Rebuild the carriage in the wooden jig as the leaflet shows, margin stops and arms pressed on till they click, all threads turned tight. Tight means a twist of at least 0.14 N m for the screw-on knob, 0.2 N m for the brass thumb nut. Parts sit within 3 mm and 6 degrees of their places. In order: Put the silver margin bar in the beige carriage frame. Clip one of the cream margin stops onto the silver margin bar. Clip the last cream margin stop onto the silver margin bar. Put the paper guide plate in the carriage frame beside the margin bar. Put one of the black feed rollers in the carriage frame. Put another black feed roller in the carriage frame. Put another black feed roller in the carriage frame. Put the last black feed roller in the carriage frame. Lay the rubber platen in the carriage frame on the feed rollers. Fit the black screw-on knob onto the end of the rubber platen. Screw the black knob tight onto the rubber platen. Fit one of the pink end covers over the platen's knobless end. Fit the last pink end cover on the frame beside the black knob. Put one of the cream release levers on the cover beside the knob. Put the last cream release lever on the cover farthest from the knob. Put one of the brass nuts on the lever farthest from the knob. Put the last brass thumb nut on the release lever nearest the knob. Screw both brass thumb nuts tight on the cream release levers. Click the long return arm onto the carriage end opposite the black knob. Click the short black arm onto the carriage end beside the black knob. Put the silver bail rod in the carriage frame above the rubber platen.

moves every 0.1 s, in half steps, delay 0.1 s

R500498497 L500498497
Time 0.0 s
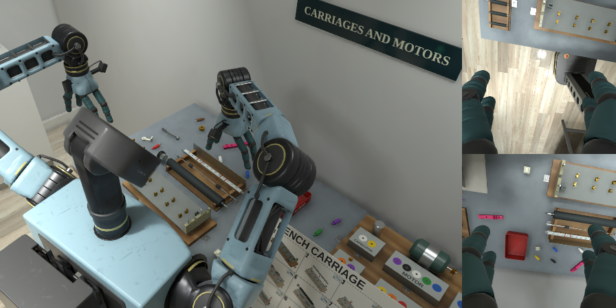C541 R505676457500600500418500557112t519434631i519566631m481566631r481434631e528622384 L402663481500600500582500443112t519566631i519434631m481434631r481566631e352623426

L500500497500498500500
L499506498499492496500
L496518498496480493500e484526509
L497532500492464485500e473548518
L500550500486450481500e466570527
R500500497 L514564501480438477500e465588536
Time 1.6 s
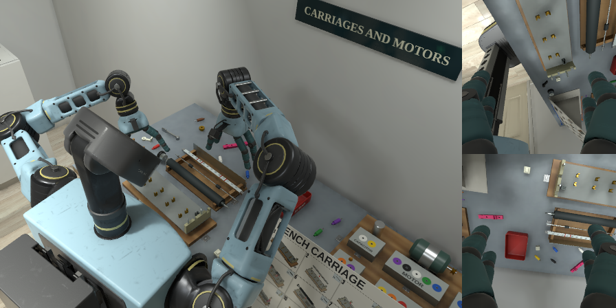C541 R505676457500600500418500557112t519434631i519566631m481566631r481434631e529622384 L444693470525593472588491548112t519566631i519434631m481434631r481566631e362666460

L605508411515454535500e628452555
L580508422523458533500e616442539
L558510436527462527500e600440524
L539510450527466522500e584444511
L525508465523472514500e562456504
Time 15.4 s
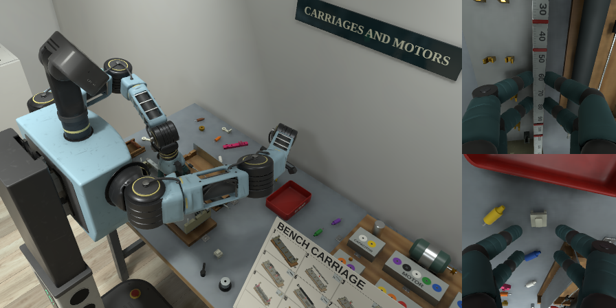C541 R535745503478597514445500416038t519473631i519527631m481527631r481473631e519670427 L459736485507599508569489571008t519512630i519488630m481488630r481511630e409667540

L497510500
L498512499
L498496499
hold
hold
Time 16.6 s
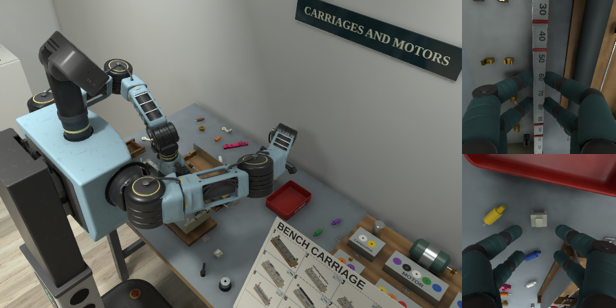C541 R535745503478597514445500416038t519473631i519527631m481527631r481473631e519670427 L459737485507599507569490571008t519512630i519488630m481488630r481512630e408668540

L498510499
hold
L498506499
hold
L498498499
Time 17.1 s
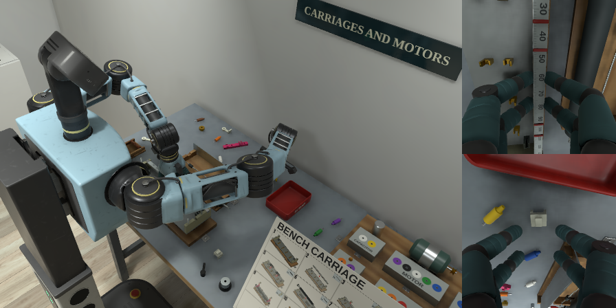C541 R535745503478597514445500416038t519473631i519527631m481527631r481473631e519670427 L459738485507600507569490571008t519512630i519488630m481488630r481512630e408669540

hold
hold
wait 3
R496518499500498500500t500503500i500497500m500497500r500503500 Lt500485494i500526485m500527484r500476487
R494536501t500505500i500495500m500495500r500505500 Lt500493497i500512494m500513494r500489495
R493542499t500505500i500495500m500495500r500505500 L497498500t500501500i500499500m500499500r500501500
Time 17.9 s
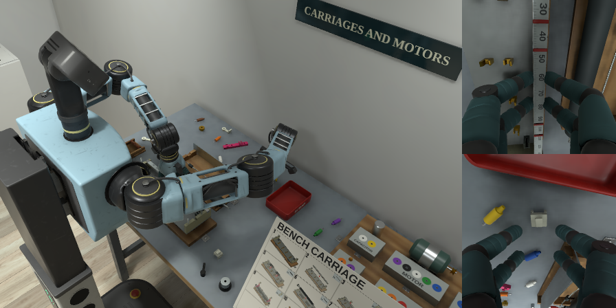C541 R535745503478597514446500416037t519473631i519527631m481527631r481473631e519670428 L459738485507600507569490571008t519512630i519488630m481488630r481512630e408669540

R494534501501498498500t500505500i500495500m500495500r500505500 L497494500t500502500i500497500m500497500r500502500
R497520497t500505500i500495500m500495500r500505500 L497480497t500504500i500496500m500496500r500504500
R498508499t500505500i500495500m500495500r500505500 L496462499
Rt500505500i500495500m500495500r500505500 L491438505
Rt500505500i500494500m500495500r500505500 L482424519t500502500i500498500m500498500r500503500
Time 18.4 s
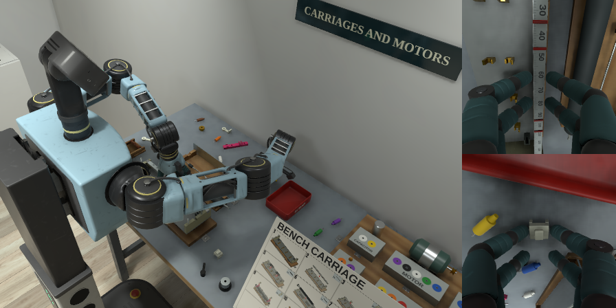C541 R535752503478597514447500415023t519481631i519520631m481519631r481481631e518673429 L459735485507600507570490571016t519516630i519484630m481484630r481516630e408668540

Rt500505500i500494500m500495500r500505500 L460432545499500502500t500503501i500497501m500498501r500503501
Rt500500499i500499500m500495500r500505500 L439454574497500503500m500498501
Rt500499499i500499499m500495500r500505500 L423478594r500502501
Rm500495500r500505500 L413492602497500503500m500499500
Rm500495500r500505500 L412498604499500504500m500499500
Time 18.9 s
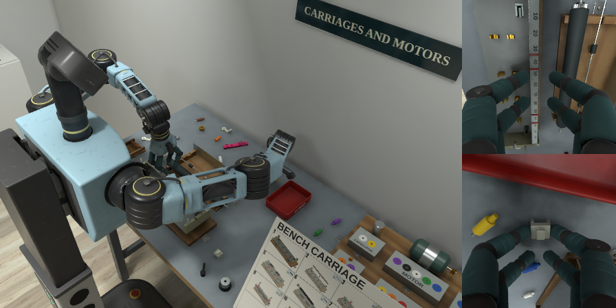C541 R535752503478597514447500415020t519483631i519520632m481512631r481488631e518673429 L450724495507600506569491571022t519519631i519481631m481481631r481519631e393662546

R498502499502500501500m500495500r500505500 L409502604498500506500t500501500
Ri500499500m500495500r500505500 L411502605
Rt500515494i500476490m500478488r500522488 L411504605498500506500e351500484
Rt500529483i500456471m500461467r500539467 L412504604e364500471
Rt500537473i500448453m500454447r500546447 L412504604499500504500e374502461
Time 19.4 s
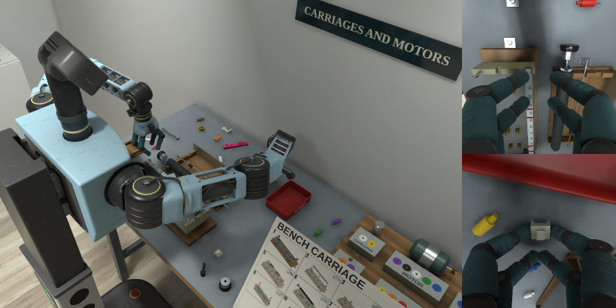C541 R535752503478597514447500415016t519486630i519518631m481505631r481495631e518674429 L430724519504600503570495571023t519520631i519481631m481480631r481519631e355663547

Rt500535475m500455449r500545449 L412502604499500504500
R498498499t500534476 L412502604498500506500
R498488499t500533477 L411502605
R498470499i500449453 L411504605499500504500
R498442499t500530481i500452461m500459458r500541458 L412506604
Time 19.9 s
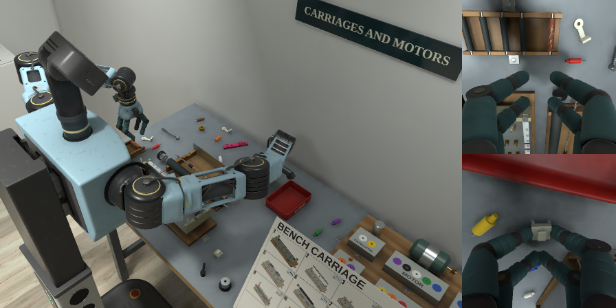C541 R535752504478597514447500415014t519487629i519518631m481504630r481496630e518674429 L414724539502600501570498571023t519520631i519481631m481480631r481519631e337664539

R495418496500502500500t500525486i500457470m500463467r500537467 L413510600499500504500
R475402495500504500500t500520491i500463478m500469476r500532476 L427522583
R450400495500506500500t500517493i500467482m500472480r500528480 L446534562
R416416496500508500500t500521490i500462477m500468475r500532475 L469532534
R391436494499510502500t500526486i500458472m500463469r500536469 L485518516
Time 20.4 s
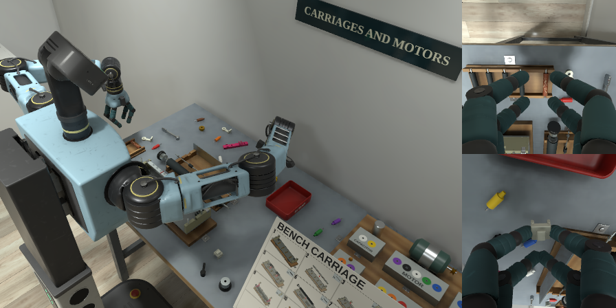C541 R531736504479597515445501417015t519486629i519518631m481505630r481495630e521665424 L398727558501600500570500571023t519520631i519481631m481480631r481519631e327665532

R374458493499512502500t500530482i500455466m500460462r500540462
R366470493500512503500t500532479i500452460m500457456r500542456e500464490
R363476494500512503500t500535475i500449453m500456449r500544449
R363478494500512503500
R363480494499512502500t500534476r500544450
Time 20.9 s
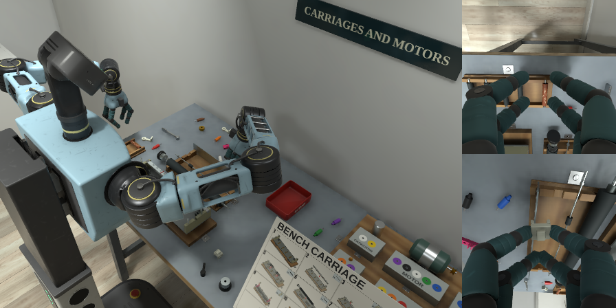C541 R507726503480597516438501421014t519487629i519517630m481505630r481496630e522656419 L397730561500600500570500571023t519520631i519481631m481480631r481519631e326665531

R363480494499512502500m500456450
R364480495499510502500
R367480495500510503500
R380482495
R400484493500506503500
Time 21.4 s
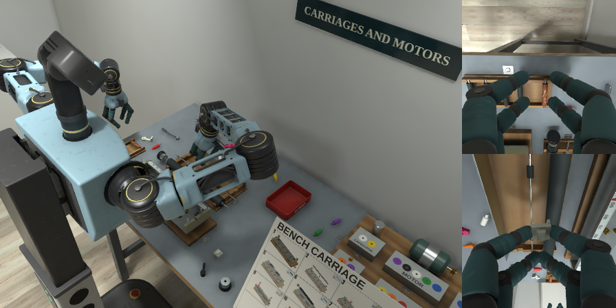C541 R478722503482597517432500427014t519487629i519517630m481504630r481496630e519649425 L396730561500600500570500571023t519520631i519481631m481480631r481519631e326665531

R434488495
hold
Rt500530481i500452460m500459458r500541458
Rt500526486i500457469m500463467r500537467
Rt500521491i500463478m500468476r500531476
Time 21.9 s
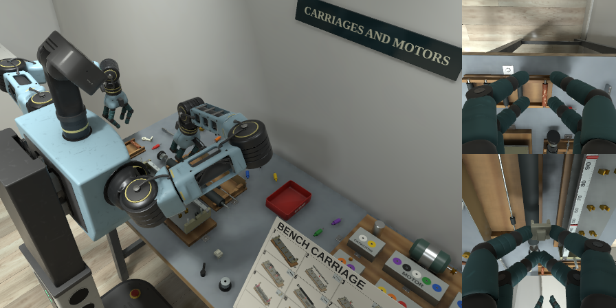C541 R465720502481597518430500429014t519487629i519517630m481504630r481496630e516647430 L396730561500600500570500571023t519520631i519481631m481480631r481519631e326665531

Rt500515494i500470484m500475483r500525483
Rt500516493
hold
L501498496
R501500496
hold
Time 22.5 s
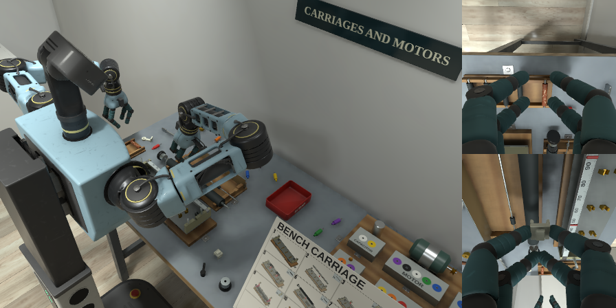C541 R465720502481597518430500429016t519486630i519517630m481505630r481495630e516647430 L397730561500600500570500571023t519520631i519481631m481480631r481519631e326665531

hold
hold
B499501500
B492506500
B481515500
B469525500
